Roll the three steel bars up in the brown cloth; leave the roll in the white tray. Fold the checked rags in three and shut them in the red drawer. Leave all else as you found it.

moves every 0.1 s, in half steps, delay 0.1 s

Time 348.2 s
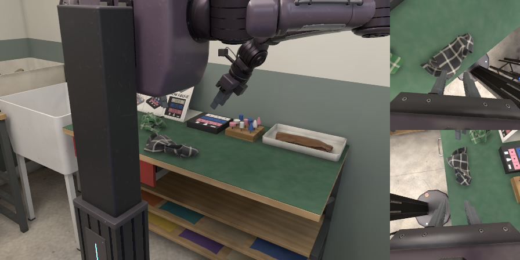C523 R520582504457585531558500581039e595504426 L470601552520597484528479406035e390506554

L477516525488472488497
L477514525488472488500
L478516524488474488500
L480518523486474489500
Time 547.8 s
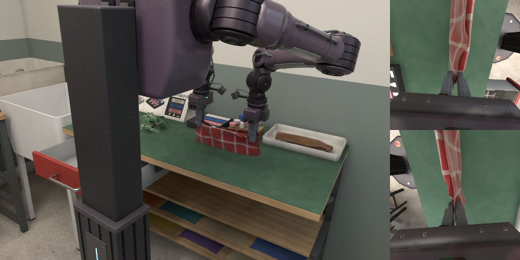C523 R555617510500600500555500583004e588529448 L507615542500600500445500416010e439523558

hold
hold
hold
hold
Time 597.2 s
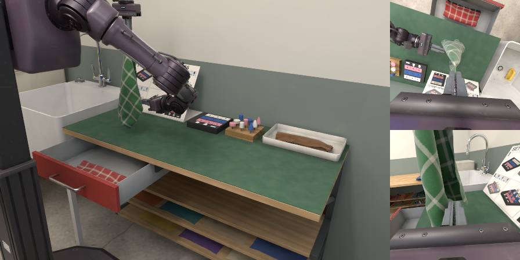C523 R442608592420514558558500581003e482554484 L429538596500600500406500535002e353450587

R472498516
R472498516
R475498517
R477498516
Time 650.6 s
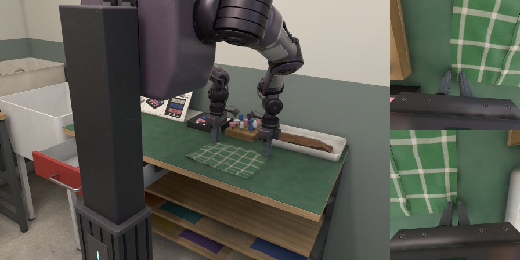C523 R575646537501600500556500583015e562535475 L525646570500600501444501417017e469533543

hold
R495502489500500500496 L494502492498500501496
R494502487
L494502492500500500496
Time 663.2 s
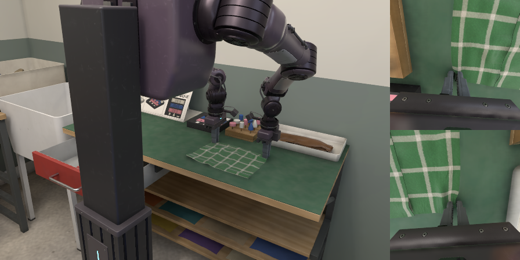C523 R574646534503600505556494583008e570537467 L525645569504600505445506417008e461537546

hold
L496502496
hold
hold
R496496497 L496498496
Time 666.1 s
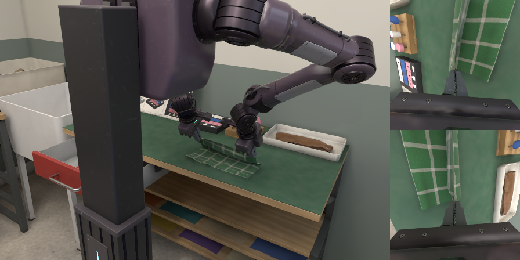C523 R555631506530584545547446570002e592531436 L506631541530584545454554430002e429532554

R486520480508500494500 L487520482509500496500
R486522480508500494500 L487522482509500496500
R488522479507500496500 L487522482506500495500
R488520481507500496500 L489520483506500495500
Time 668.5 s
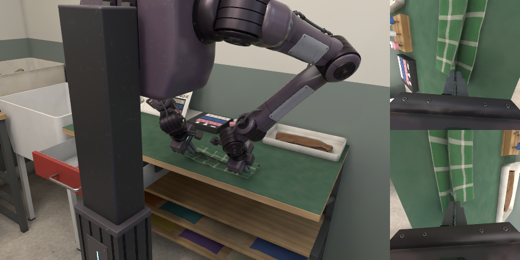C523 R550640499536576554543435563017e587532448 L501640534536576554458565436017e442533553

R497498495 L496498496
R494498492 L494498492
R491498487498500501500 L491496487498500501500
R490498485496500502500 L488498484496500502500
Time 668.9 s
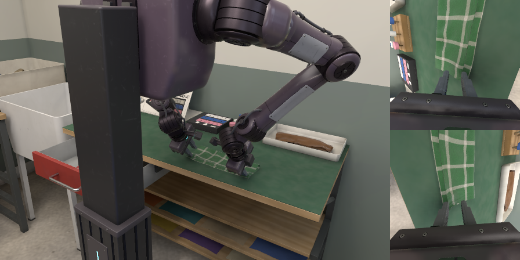C523 R549640497536577553543436563026e587532448 L500640533536576554458565436026e442533553

R487496482495500503500 L487498482495500503500
R486496480492498506505 L488496479491500504505
R488494484487500509500 L488494481487500509500
R489492487482500513509e515518435 L490492485482500513509e435518494
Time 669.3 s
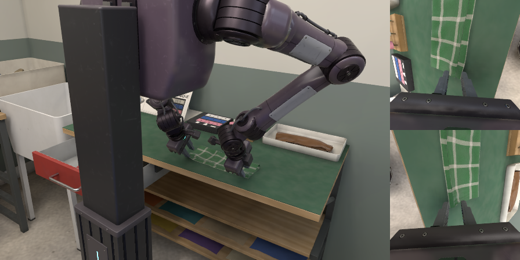C523 R546639494533581549545441567026e588532444 L497640529533581549456559433026e438534553

R495490494478500515500e509522433 L496490491478502515500e432526489
R499490498475500517505 L499490498475502517512e443528484
R505492502473500518500 L499492507473500518500
R509494509473500518505 L504494512473500518505
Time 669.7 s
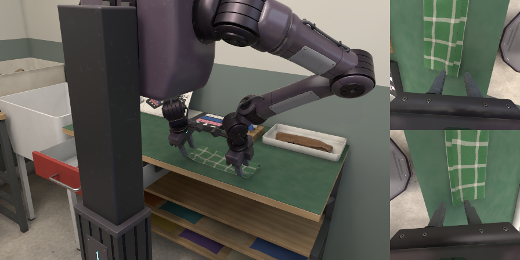C523 R545637493522591534551459576040e590538431 L497638528523591534449541424040e424539550

R510496511471500519500 L506496513472500520500
R511496513471500519504 L509496513472500520504
R510494511474500515500 L508494512475500517500
R506494508478500513500 L507494510480500514500
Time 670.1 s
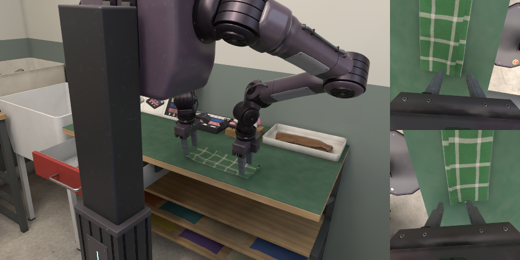C523 R548637496509599514555483582049e589539434 L498637531510599513445516418049e427540550

R503496505485500510500 L504496507486500512500
R502496504492500506500 L503496501490500507500
R500498500495498503500
R500498500 L500498500
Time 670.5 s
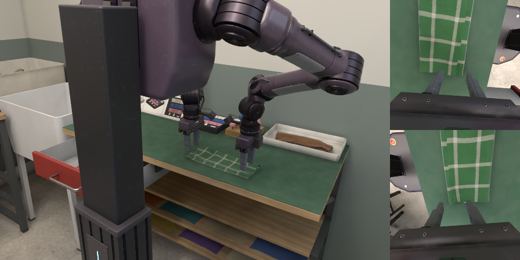C523 R549636497502600503556496583049e588539439 L499636532502600503445504417049e431540551

R499498498500500500500
hold
hold
hold
R500502500 L499502498
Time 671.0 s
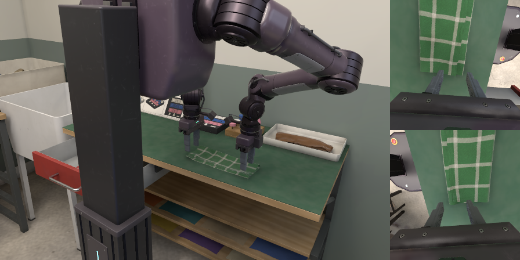C523 R549636497502600503556497583049e588538439 L499636533502600503445504417049e431540551

R500506500 L499506498
R497512499 L496512497
R498518501 L496518497
R500522500 L498522496
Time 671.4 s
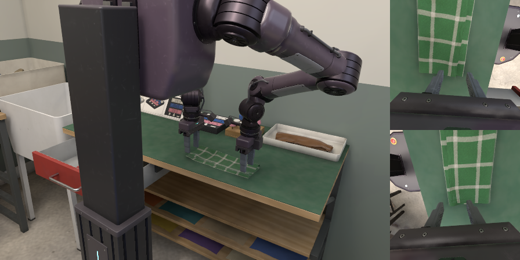C523 R549639498502600503556496583049e587540440 L499639533502600503445504417049e432541550

R500524500 L499524498
R500522500 L499522498
R497518499 L499518498
R497514499 L498514496
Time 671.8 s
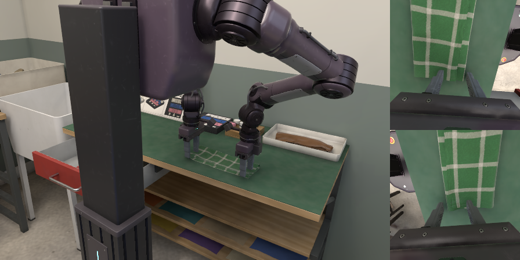C523 R549644498502600503556497583049e585542440 L499644532502600503444504417049e432543549

R497510499 L498510496
R499506498 L499506498
R499504498 L499504498
hold
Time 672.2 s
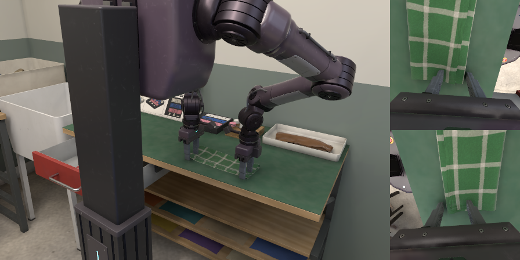C523 R549645498502600503556496583049e585542441 L499646532503600503445504417049e433544549

hold
R500502500500500500497 L498502501498500501497
R501502502500500500492 L500502500498500501492
L501502502
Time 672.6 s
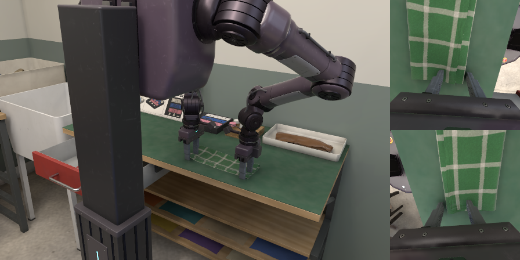C523 R549646498502600503556496583048e585543441 L499646532503600503445504417049e433544549

R502502504500500500488 L501502502500500500488
R501502502 L502502504
R500502500498500501495 L500504500498500501493
R501502502 L500504500
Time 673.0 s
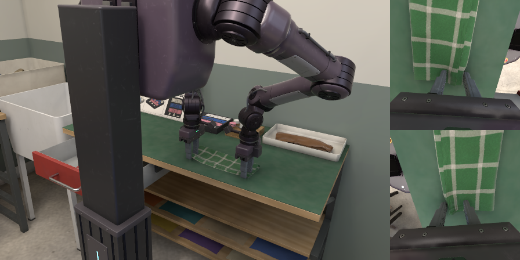C523 R550645499503600504556496583032e585543441 L500645533503600504445505417032e433544549

R500502500501500502495 L498502501498500501496
R503502501
R502502499498500501496 L498504501498500501495
R503502501
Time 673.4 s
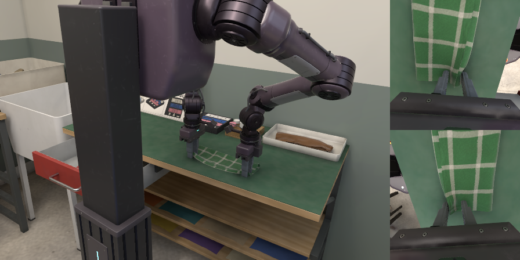C523 R550645500502600504556496583023e585542441 L501645534503600503445504417024e433544549

R500502500500500500494 L498504501500500500495
R503502501
R502502499500500500496 L497504499499500503495
R503502501 L498504501
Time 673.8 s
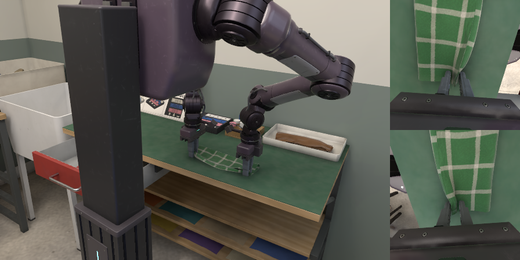C523 R550645501502600504556496583014e585542442 L501645535503600504445505417014e433543549

R501504502498500501495 L497504499498500501496
R504504503 L498504501
R504504503500500500496 L498504501498500501497
R504504503
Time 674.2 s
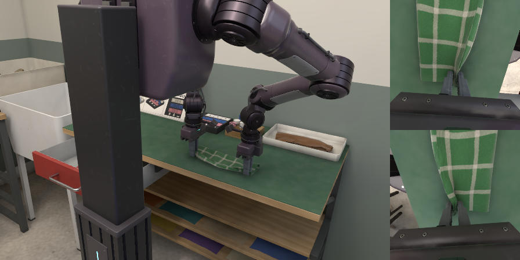C523 R551645501502600503555497583009e584542442 L501645535503600503445505417005e434543549

R504504504502500499495 L498504501
R507504505502502499495 L501504502
R509506505499502498500
L502504504
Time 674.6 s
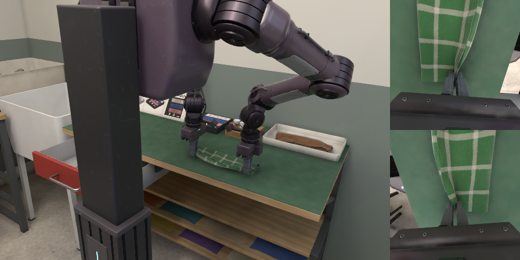C523 R551645502501600503556496583007e584542442 L502645536503600503445504417005e434543549

hold
hold
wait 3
R506502499 L499500503
R506498499 L502496504
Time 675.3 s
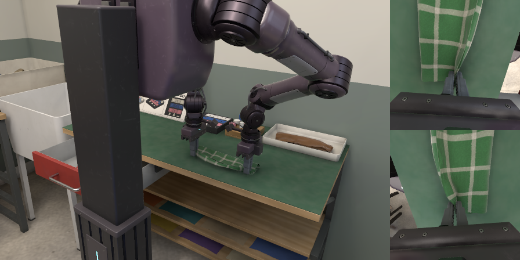C523 R551645502501600503556497583005e584542443 L502645536502600502445503417005e435543549

R505490502 L502490504
R504480500 L501480502
R504472503500500500500 L501470502
R503468505498500501490 L503466505
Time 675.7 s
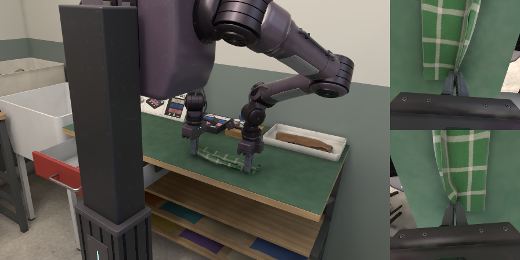C523 R552642503502600503556496583004e585541443 L502642537502600503445503417005e434542550

R507464510498500501500 L506464508498500501500
R508464512498500501500 L507464510
R508464512498500501500 L508462512497500504500e514478511
R508462512498500501500e503478516 L507462510
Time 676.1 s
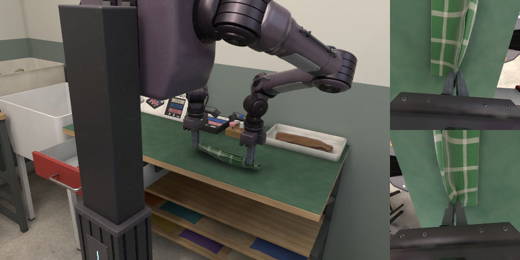C523 R553636505501600502556498583004e586538444 L504636539502600502445503417005e434539551

R507458510498500501500e505474515 L506460508498500501500
R503458505e507470514 L504458504e507474510
R501456502e509464513 L500456504e509464513
R503456501e509458513 L501456502e511460513
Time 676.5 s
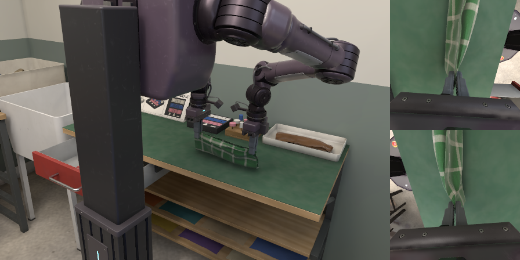C523 R555627508500600501556499583004e587533446 L505627541501600500445501417005e436534553

R502460499498500501500e506460513 L500460500e511460513
R500466500e506462513 L500466500e512460510
R500474500e503470510 L499474498e508474507
R499482498e502480508 L499482498e506482504
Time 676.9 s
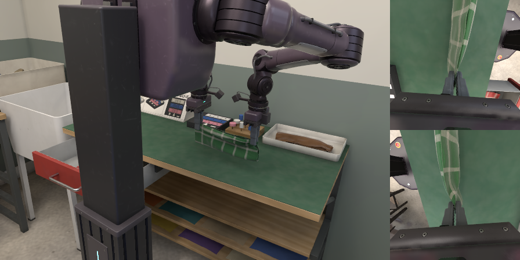C523 R555618508500600500556500583004e589524448 L505618542501600500445501417005e437525556

Re500490504 L497492499e507490501
R499498498
hold
hold
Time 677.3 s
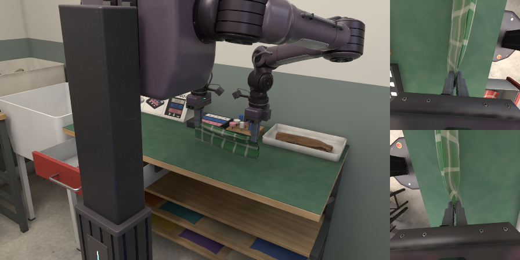C523 R555616508500600500556500583004e590521449 L505616542501600500445501417005e437522556

hold
hold
hold
hold
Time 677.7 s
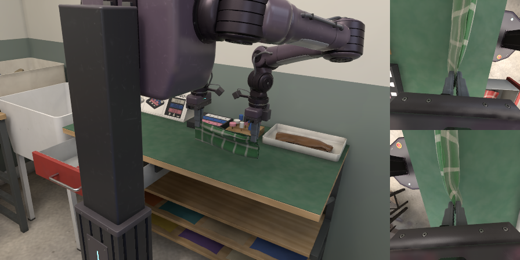C523 R555616508500600500556500583004e590521449 L505616542501600500445501417005e437522556

hold
hold
hold
hold
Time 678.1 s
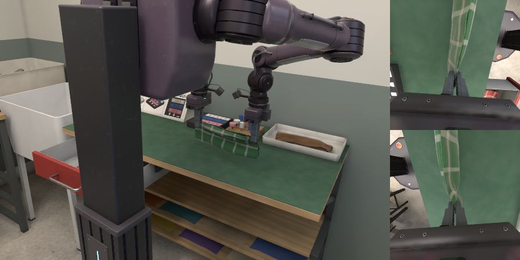C523 R555616508500600500556500583004e590521449 L505616542501600500445501417005e437522556

B499503500
B496509500
B492517501
B488524501
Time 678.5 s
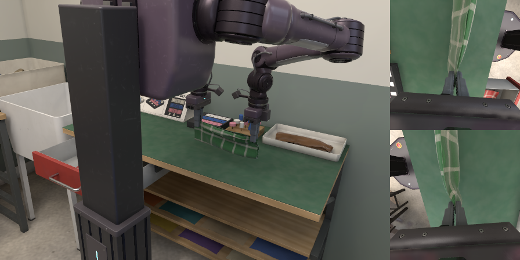C523 R554616508500600500556500583004e588521449 L504616542500600500445500417005e435522557

B485531501
B483537501
B480543502
B477548502
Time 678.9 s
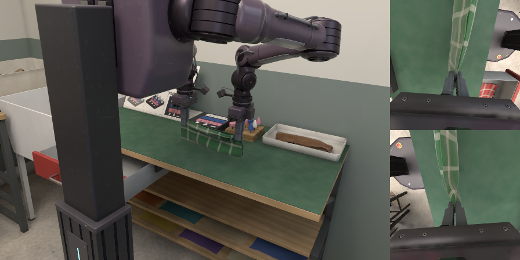C523 R536616512500600500555500583004e568521454 L486616545501600500445501417005e415522560

B475553502
B474556501
B473559502
B471561502
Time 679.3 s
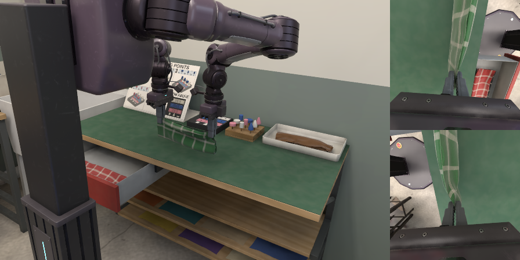C523 R514616517500600500555500583004e549521458 L464616550501600500445501416005e395522564

B470563502
B471563502
B471562502
B472560502
